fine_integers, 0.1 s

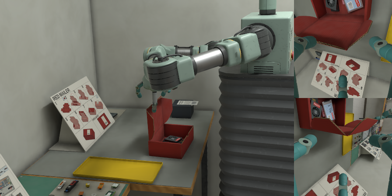R 540 -181 1036, -21 82 -53, 43 57 70, 98, tips 0 -57 147, 49 28 147, -50 29 147. L 471 129 1051, 26 -45 -86, -40 75 -52, 98, tips 0 57 147, 50 -29 147, -49 -29 147. Base. Camera -121 1614 1520, 37 -89 -28, -93 -37 -5
53987,-18131,103606,-4160,-24148,-12287,9784,0,-5692,14659,4887,2842,14690,-4954,2881,14651,47056,12937,105092,-7104,28035,-7778,9836,0,5706,14690,5000,-2855,14689,-4911,-2873,14679,0,0,0

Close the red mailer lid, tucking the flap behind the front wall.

53970,-18110,103613,-4156,-24145,-12284,9835,0,-5717,14658,4927,2852,14688,-4918,2885,14632,48021,13956,104328,-7034,28875,-9915,9853,0,5715,14686,5001,-2866,14682,-4918,-2824,14650,2,-2,0
